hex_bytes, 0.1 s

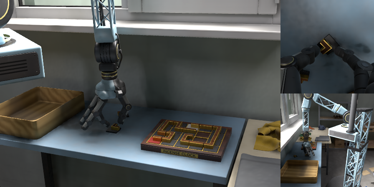R -125 580 1357, 2 100 1, -92 2 -38, 32, tips 0 -29 176, 30 123 158, 0 27 178, -30 119 162. Camera 624, -1 33 94, 100 3 0

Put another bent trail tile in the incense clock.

802805837800800800C918008008008008008008008008008007F380B
